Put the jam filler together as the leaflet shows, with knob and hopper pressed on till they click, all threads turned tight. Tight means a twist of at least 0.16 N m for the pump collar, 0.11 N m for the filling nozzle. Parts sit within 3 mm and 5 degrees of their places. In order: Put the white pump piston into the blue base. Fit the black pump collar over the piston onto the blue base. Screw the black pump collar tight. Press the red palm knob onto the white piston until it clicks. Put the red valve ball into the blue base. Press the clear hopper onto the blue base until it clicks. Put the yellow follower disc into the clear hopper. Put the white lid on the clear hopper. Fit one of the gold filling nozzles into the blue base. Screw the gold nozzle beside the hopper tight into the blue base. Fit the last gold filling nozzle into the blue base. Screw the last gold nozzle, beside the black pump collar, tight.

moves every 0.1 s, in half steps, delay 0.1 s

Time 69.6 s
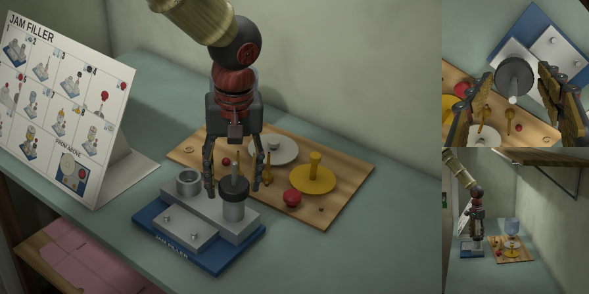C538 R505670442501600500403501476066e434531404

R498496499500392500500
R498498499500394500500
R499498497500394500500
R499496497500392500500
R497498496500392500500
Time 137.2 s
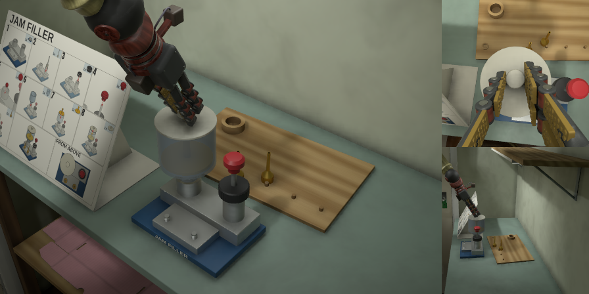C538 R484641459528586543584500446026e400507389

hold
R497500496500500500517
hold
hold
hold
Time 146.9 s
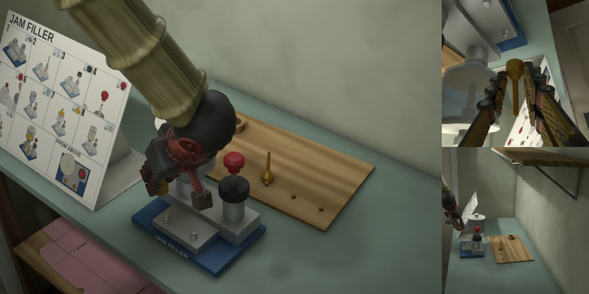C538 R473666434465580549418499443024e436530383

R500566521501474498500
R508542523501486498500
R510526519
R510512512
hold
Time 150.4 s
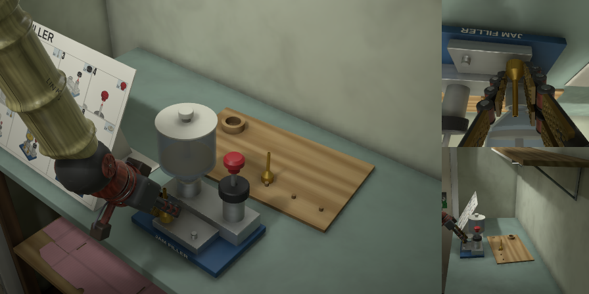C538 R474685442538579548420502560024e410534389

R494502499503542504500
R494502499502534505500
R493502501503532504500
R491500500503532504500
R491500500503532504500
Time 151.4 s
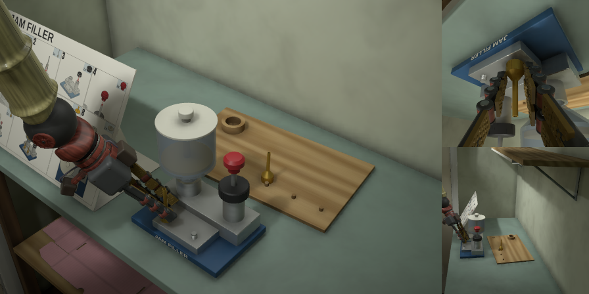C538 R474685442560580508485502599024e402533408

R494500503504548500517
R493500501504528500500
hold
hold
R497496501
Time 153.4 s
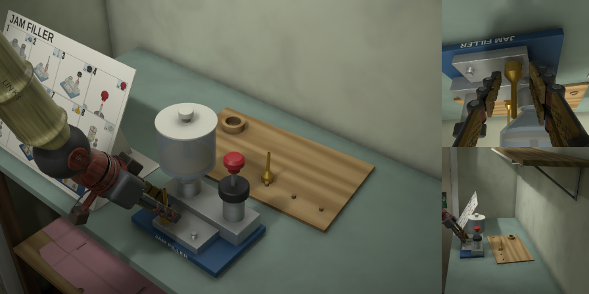C538 R473686442542580543428501570041e404536389

R500498500502438501500
R501496498502434501500
R499496497502432501500
R499496497500430500500
R499496497500428500495
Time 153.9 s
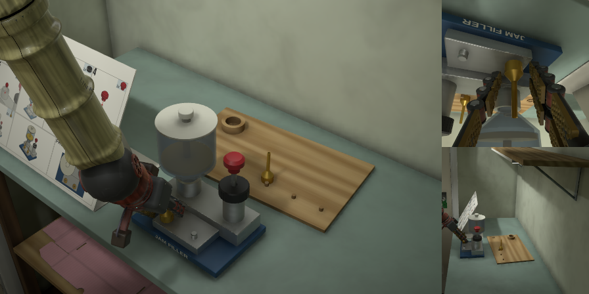C538 R474686441511580559402500517041e426534386

R502496501500426500500
R502498501500422500500
R504498502500414500500
R502498501500408500500
R502498501500418500500
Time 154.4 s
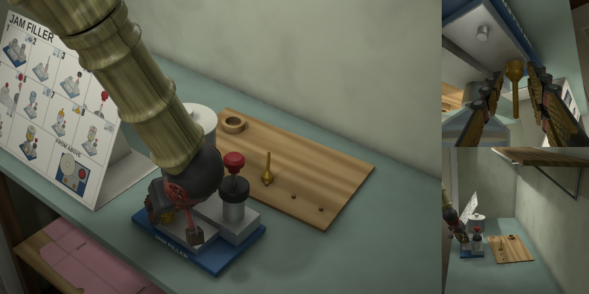C538 R475686441467580550416500446036e442542388

R501496503500434500500
R498494504501458498500
hold
Re536490517
hold
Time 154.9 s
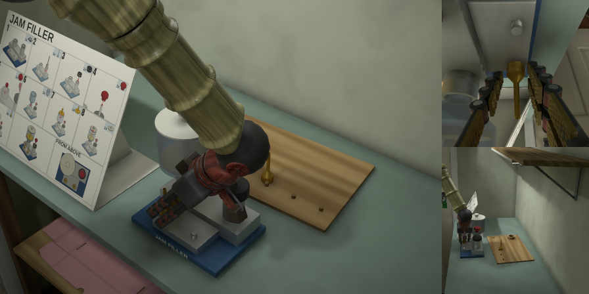C538 R475686442453580537438500421036e445548393

R498498499500500500483
hold
hold
hold
R498496499
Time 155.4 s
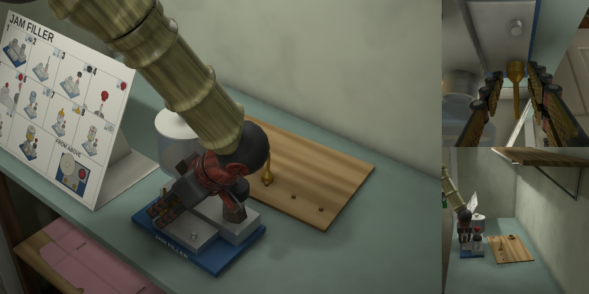C538 R475686442453580537438500421035e445548393

hold
hold
hold
R500496500500500500493
R500496500500500500504
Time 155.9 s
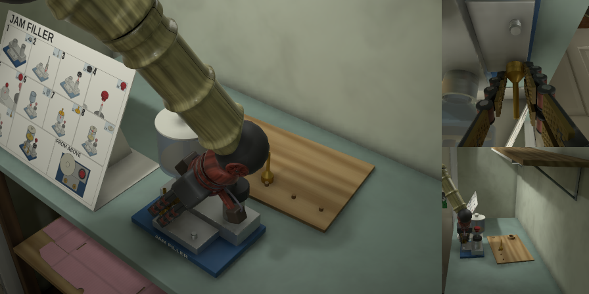C538 R475686441453580537438500421025e445548393

R500496500500502500500
R498496499500520500500
R498496499500542500500
R496496500500566500500
R496496500500584500500
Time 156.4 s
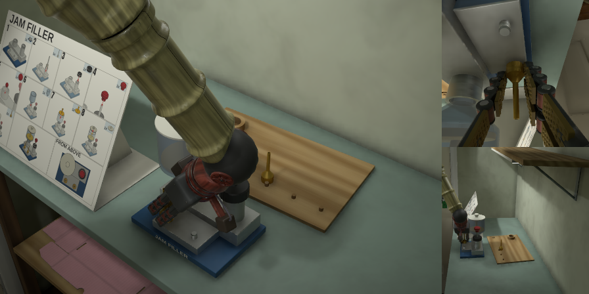C538 R475686441466580549418501443025e442543389

R493496501499590502500
R493496501498586504500
R493496501497580505500
R493496501497574505500
R493496501499570506500
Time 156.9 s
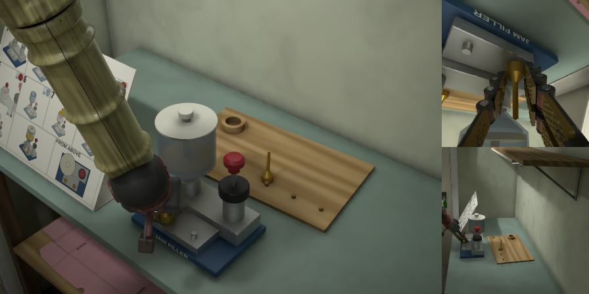C538 R474686441512580559402501519025e428534387

R493496501500564504500
R493496501500560504500
R493498501500558504500
R491498500501550503500
R492498498503540504500
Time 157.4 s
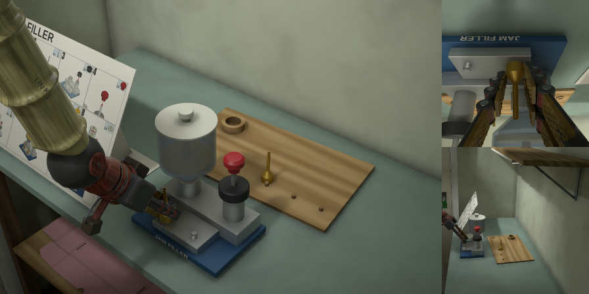C538 R474686442542580543428501569025e408534391

R494498499503534504500
R493498501503532504500
R491498500501534503500
R492498503501536503500
R492496503503542504500
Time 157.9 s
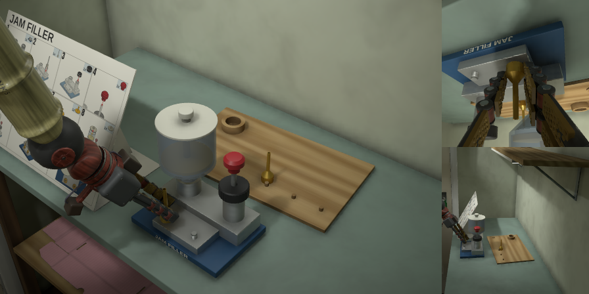C538 R473686442554580526455501589025e401535397

R492496503504546502500
R492496503504546502500
R495496502504548502500
R496496503502552501516
R495496502503540499500
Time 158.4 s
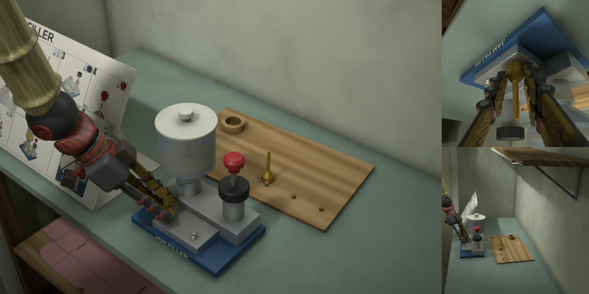C538 R473686442559581499500501600025e404533414

hold
R496496500504502500500
hold
hold
hold
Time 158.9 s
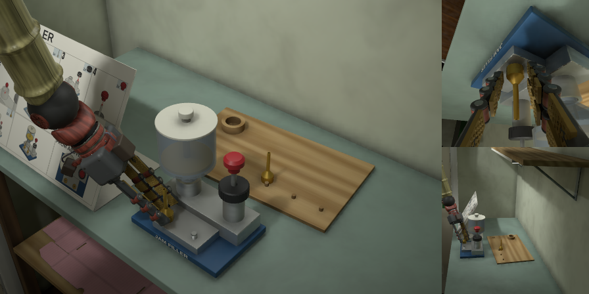C538 R472686442559581496508499600041e404533416

hold
hold
R500496496500484500500
R498496495500462500500
R499496493501450498500
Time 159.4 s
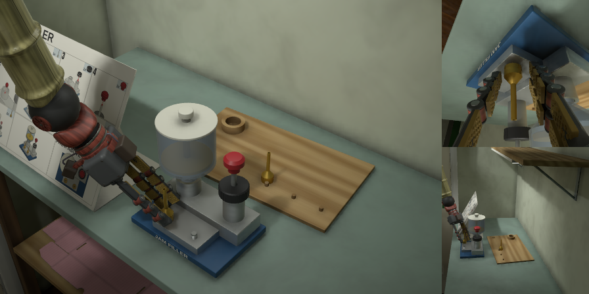C538 R473686443559581503495500600041e404533412

R498496495501448498500
R500498496502448501500
R499498497502450501500
R500498496500450500500
R500496496501452498500
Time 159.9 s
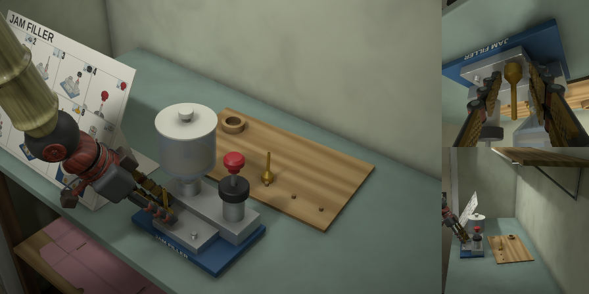C538 R472686442553580528454499589041e401535398

R500496496501454498500
R499496497502454501500
R501498498502446501500
R503498499500436500500
R501496498500432500500
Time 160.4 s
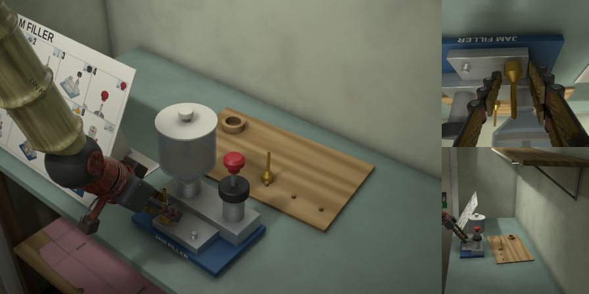C538 R473686442532580551416500554041e414534389

R501494498502432501500
R499496497502430501500
R499496497503430499495
R500496500501428498500
R501496503500424500500
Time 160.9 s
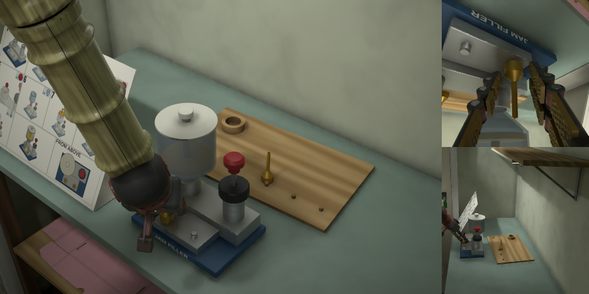C538 R474686441499580561400500500041e430535386

R501498503500418500500
R502498501501410498500
R502498501501414498500
R502496501500430500500
R497496501500454500500
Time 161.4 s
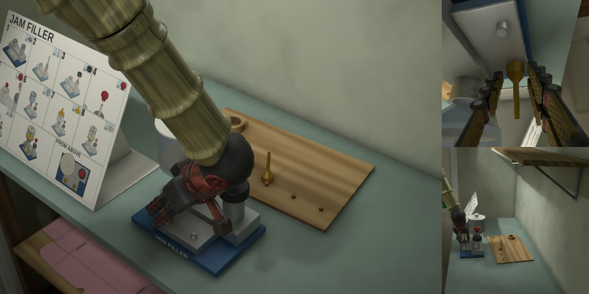C538 R475687441456580541431500427036e445546391

R496496503500480500500
Re529492518
Re529488513
hold
hold
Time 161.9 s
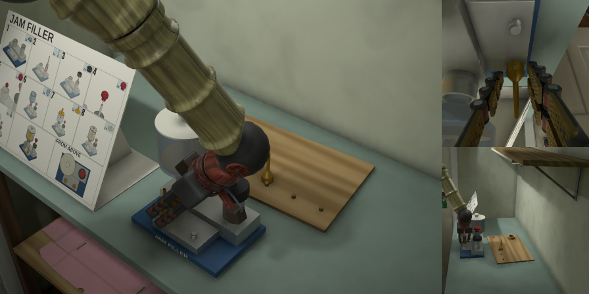C538 R475686442452580537438500422036e445548393

R498496499500500500483
R498496499
hold
hold
hold
hold
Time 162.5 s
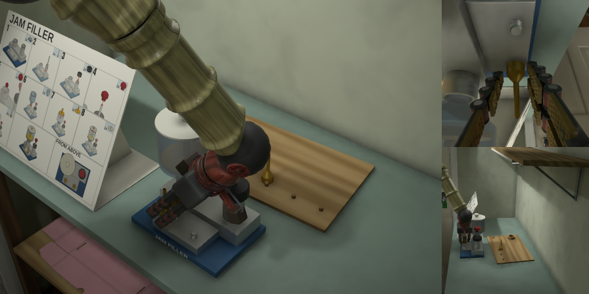C538 R475686442452580537438499422031e445548393

hold
hold
hold
R498496499501500498493
R498496499501500498504
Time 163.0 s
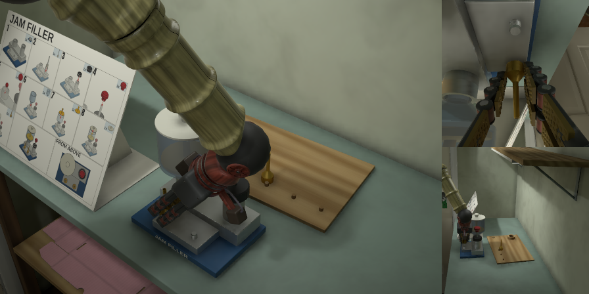C538 R475686442452580537438499422025e445548393

R497496501500514500500
R497496501500538500500
R496496500501562498500
R495496502500582500500
R495496502499588502500
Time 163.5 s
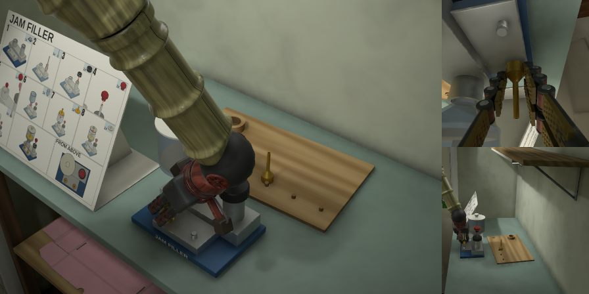C538 R474686441464580549420501440025e443543389

R495496502498586504500
R493496501498582504500
R493496501498576504500
R493496501500572504500
R491496500499568506500
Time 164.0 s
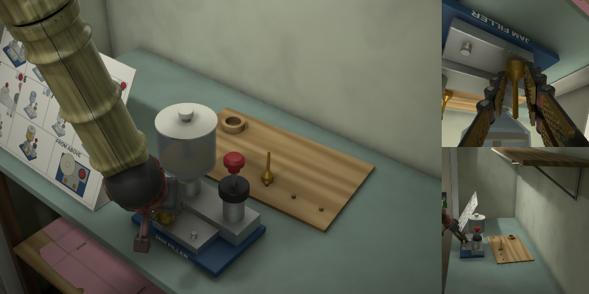C538 R474686442515579559403501523024e425533388

R491498500500562504500
R491498500500558504500
R492498498502552505500
R492498498502544505500
R491498500503538504500
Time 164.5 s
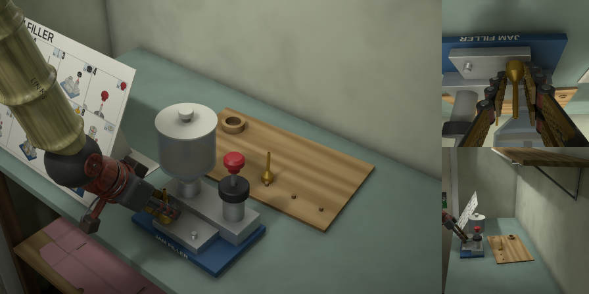C538 R474686442543580542430501571024e408534393

R491498500503538504500
R491498500503538504500
R490498502503540504500
R490498502503544504500
R492496503503548504500
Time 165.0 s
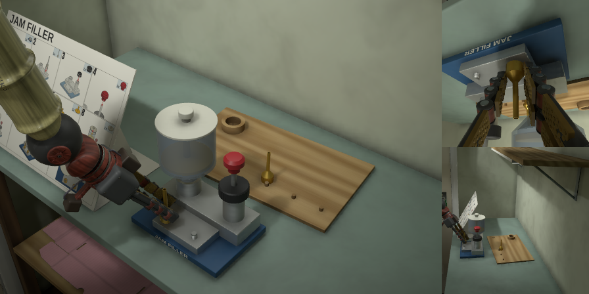C538 R474686442556580523461500592024e403534402

R492496503504550502500
R492496503504552502500
R493496501504548500517
R493496501503530499500
hold
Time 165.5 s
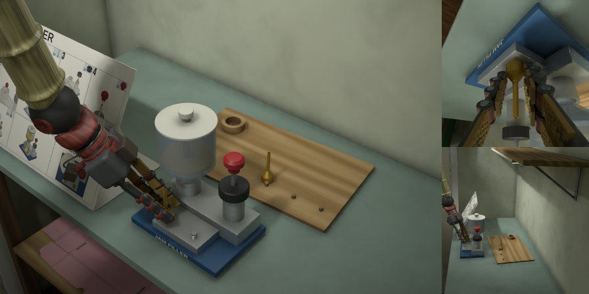C538 R473686442560580496506500600024e405532417

hold
hold
hold
R503500499
hold
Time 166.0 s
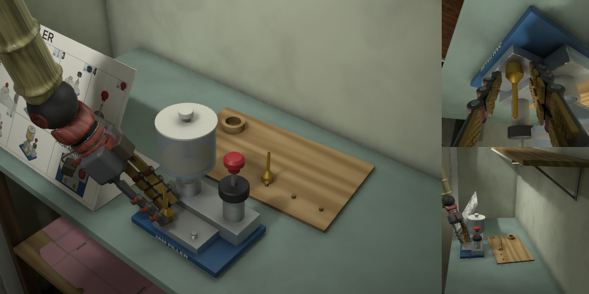C538 R472686443560580496508500600041e405533417

R501498498502494501500
R500496496502474501500
R498494495500454500500
R497496492501446498500
R501496494501446498500
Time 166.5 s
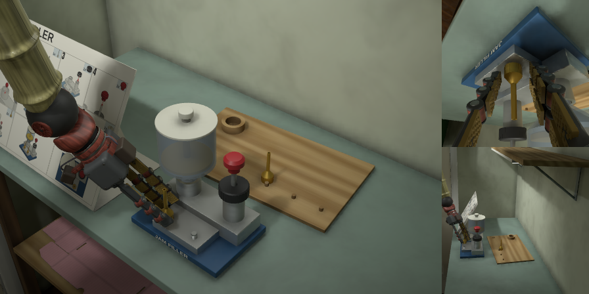C538 R473686443559580509485499599041e404533407

R500498496500446500500
R499498497502448501500
R498500495502448501500
R501498494500450500500
R502496496500450500500
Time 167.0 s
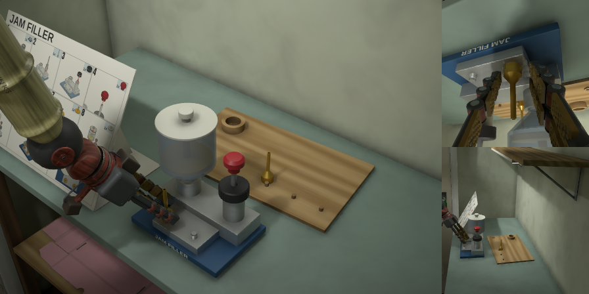C538 R473686442548580536440499580041e404535392

R501496498500444500500
R501498498502436501500
R499498497502432501500
R499496497502430501500
R501494498503426499500
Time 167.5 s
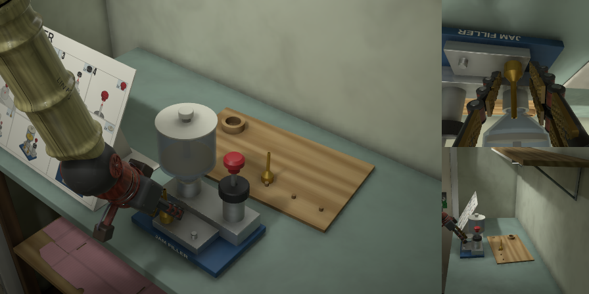C538 R473686442522580556407500537041e424533387

R501496498503426499495
R499498497500426500500
R500496500500426500500
R501496503500418500500
R501498503500410500500
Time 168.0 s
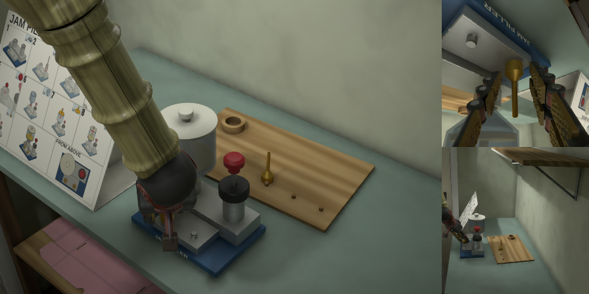C538 R474686441482580558405500470041e440539387

R502498501500416500500
R499498502500432500500
R497496501500458500500
R496494500501482498500
R496494500
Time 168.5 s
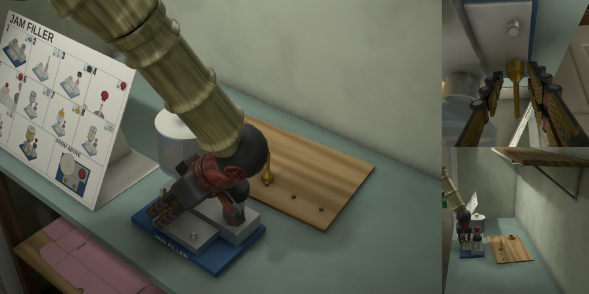C538 R475687441452580537438499422036e446547393

hold
Re534494513
Re533494515
hold
R499498502
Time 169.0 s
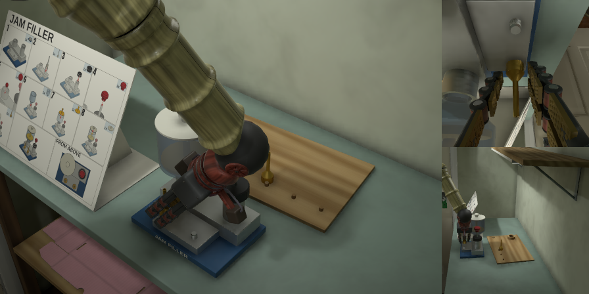C538 R475686442453580537438500421036e446547393

Re534494513
hold
Re533492515
Re534492513
hold
hold
R498498499500500500483
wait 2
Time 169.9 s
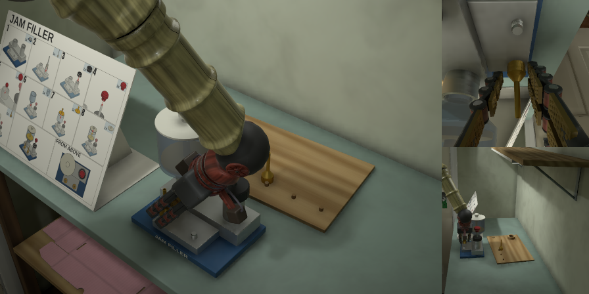C538 R475687442453580537438500421036e446548393

hold
hold
hold
hold
hold
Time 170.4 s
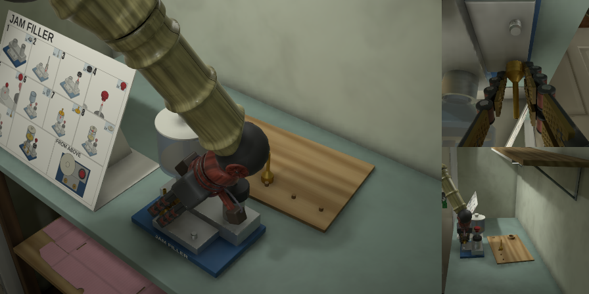C538 R475687442452580537438500421025e446548393

R499496502500508500493
R499496502500528500504
R497496501500552500500
R497496501500576500500
R496496500500588500500
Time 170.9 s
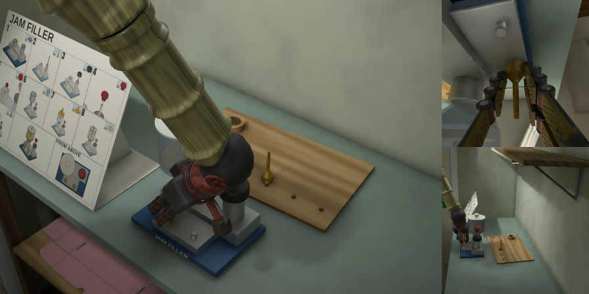C538 R474687441469580552414501449025e443541388

R495494502499588502500
R495494502497584505500
R495494502497578505500
R493496501498572504500
R493496501500568504500
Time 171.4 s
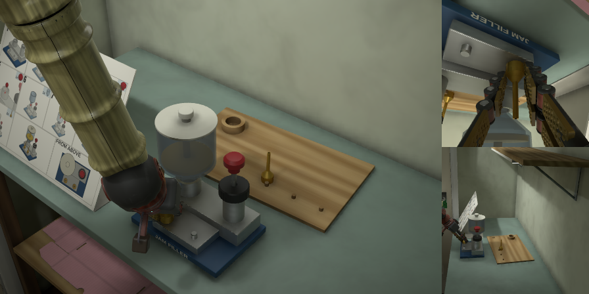C538 R474687441512579560402501518025e431534387

R494496499500564504500
R494496499500560504500
R494496499500556504500
R492496498502548505500
R492496498502542505500
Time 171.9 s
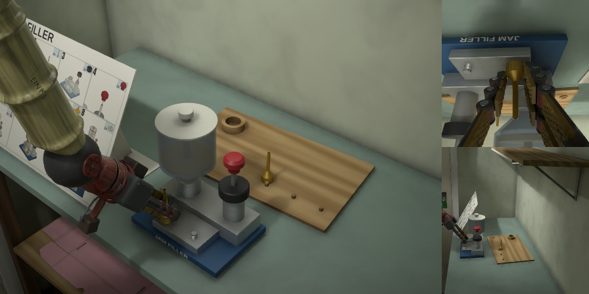C538 R474687442544580541430501572025e410533393

R492496498503538504500
R491496500503538504500
R491496500503542504500
R493496501501546503500
R493496501502548501500
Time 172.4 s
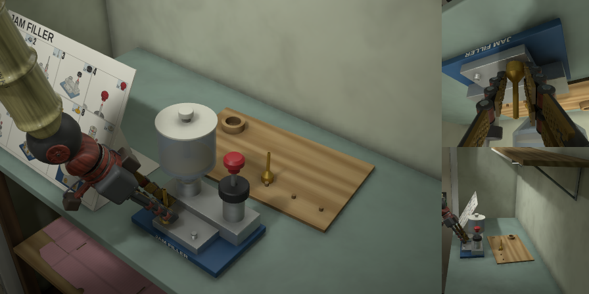C538 R473687442555580524460500591025e404534399

R493496501504550502500
R495496502504552502500
R495496502504552502516
R496496500503534499500
R494496499
